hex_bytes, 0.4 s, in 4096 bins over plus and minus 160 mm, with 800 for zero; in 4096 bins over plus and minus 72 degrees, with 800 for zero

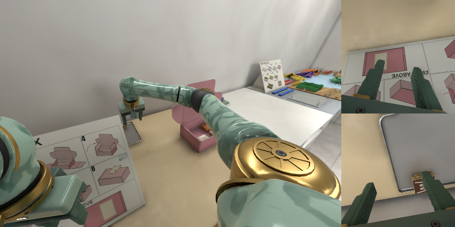R -196 365 530, -16 95 26, -84 0 -54, 69. L -205 310 100, -2 100 9, -99 0 -14, 41. Base. Head -57 31. Camera 1244, 0 52 85, 100 0 0

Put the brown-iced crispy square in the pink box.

5CDA199987F97647F1603800800800800800800A06800800800800800
